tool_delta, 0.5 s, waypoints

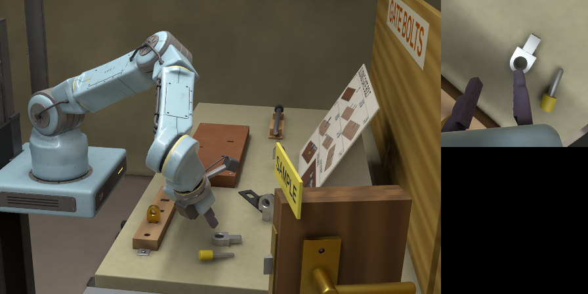R -7 558 1107, 36 86 37, 71 0 -70, 44. Camera 610, 1 34 94, 100 -2 0

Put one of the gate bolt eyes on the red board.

R493511510463532545500
